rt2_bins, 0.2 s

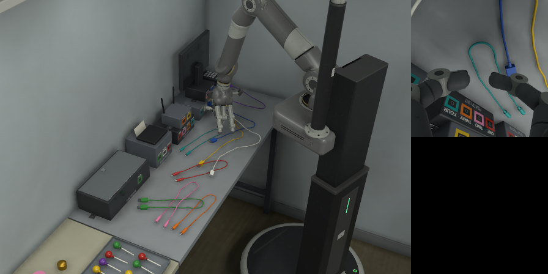R 548 74 75, 5 12 -99, -91 42 1, 24, tips 0 -25 158, 30 124 157, 0 22 160, -30 125 157. Base. Camera -971 1521 1523, 60 -54 -60, -66 -75 1

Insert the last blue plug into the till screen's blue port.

0 104 146 114 133 134 171 215 128 128 128 128 128 128 128 128 128 128 128 128 128 128 128
